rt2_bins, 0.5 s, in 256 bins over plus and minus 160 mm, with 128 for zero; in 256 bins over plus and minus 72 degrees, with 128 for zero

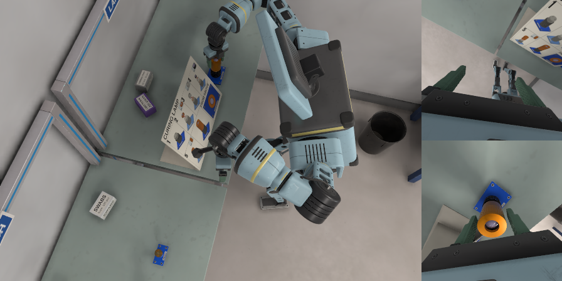R 409 -356 110, 0 1 -100, -82 -57 -1, 64. L 392 272 399, 0 0 -100, 0 -100 0, 110. Base. Camera 428 682 1521, 0 -40 -92, -100 0 0

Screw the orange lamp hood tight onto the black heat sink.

0 128 128 128 128 127 227 107 128 128 128 128 128 128 0 128 128 128
